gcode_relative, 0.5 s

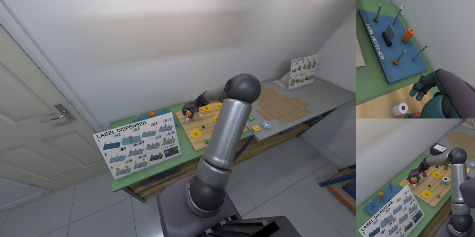R 562 -178 105, 0 0 -100, 79 61 0, 32, tips 15 24 125, 24 70 126, 6 70 125, -10 40 66, -21 39 60. Base. Camera 15 123 763, 62 -25 -75, -37 -93 0

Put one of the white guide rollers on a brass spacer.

G91 G1 X0.5 Y1.0 Z-47.4 A0.0 B0.0 C0.0 S31.4
M100 (index) 0.0 -1.0 0.0
